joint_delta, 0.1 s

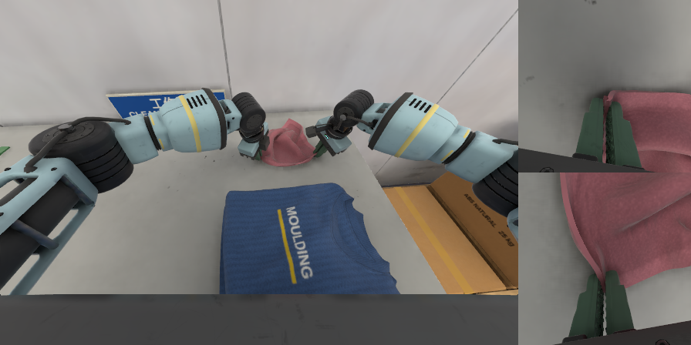R joints 107 36 -83 80 -104 73 -73, 641 -209 817, 23 11 -97, 86 44 25, 5. L joints 112 10 -92 69 75 -72 -54, 627 4 816, 23 -12 -97, 87 -42 26, 5. Torso joints 370. Base. Head 0 52. Camera 202 0 1264, 62 0 -79, 0 -100 0

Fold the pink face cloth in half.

R511502501509494514532495 L518498492506505481542498 T502 B500500500
